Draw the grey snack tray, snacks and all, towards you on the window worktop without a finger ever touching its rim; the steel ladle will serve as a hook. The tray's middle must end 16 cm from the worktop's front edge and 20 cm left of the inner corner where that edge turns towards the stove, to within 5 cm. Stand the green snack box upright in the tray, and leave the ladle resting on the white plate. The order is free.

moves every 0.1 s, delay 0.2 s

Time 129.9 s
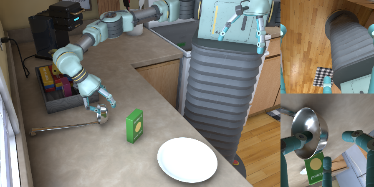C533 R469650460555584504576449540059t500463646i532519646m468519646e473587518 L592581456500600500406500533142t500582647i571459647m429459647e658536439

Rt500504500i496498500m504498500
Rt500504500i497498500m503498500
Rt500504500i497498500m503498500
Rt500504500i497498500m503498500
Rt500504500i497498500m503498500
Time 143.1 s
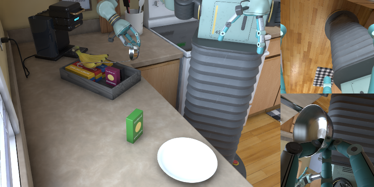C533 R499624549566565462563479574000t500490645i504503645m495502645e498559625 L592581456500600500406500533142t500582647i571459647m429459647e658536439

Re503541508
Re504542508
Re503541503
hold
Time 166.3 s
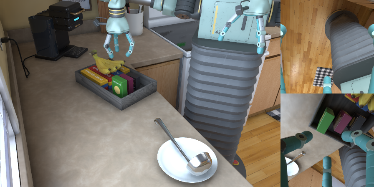C533 R480608496500600499571500570059t500463646i532519647m468519646e465562564 L592581456500600500406500533142t500582647i571459647m429459647e658536439

hold
hold
hold
hold
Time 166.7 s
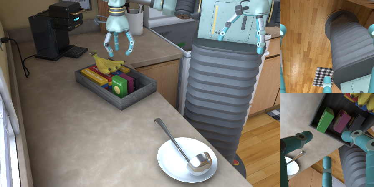C533 R480608496500600499571500570059t500463646i532519647m468519646e465562564 L592581456500600500406500533142t500582647i571459647m429459647e658536439

hold
hold
hold
hold
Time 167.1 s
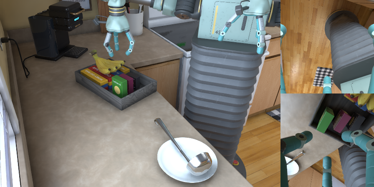C533 R480608496500600500571500570059t500463646i532519647m468519646e465562564 L592581456500600500406500533142t500582647i571459647m429459647e658536439

done
